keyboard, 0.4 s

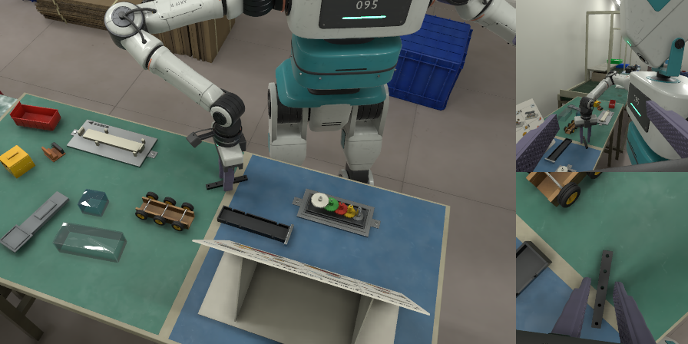R -81 967 715, -7 100 -2, -30 0 95, 34. L 500 500 782, -100 9 3, 1 -20 98, 128. Camera 982, 0 79 61, 100 -1 0

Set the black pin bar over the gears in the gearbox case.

R> x34
